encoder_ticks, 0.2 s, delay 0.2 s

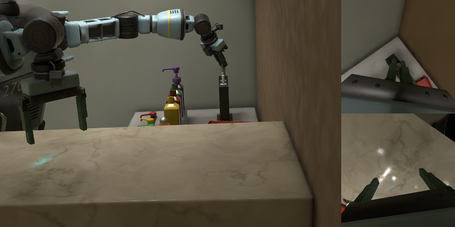R joints 124 54 -90 75 -85 103 -128, 552 -420 359, 0 1 -100, -50 -86 0, 110. L joints 111 73 -95 45 77 -61 38, 486 820 240, 25 43 -87, 87 -49 1, 10. Torso joints 450. Base. Camera 1243 -1279 705, -42 86 -29, 91 42 -7
3464,2663,1029,2903,1082,3216,591,110,3306,2874,964,2558,2921,1354,2479,10,450,0,0,2048

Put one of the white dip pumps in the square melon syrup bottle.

3464,2663,1029,2902,1082,3216,590,110,3444,2878,1077,2494,2952,1224,2074,8,450,0,0,2048
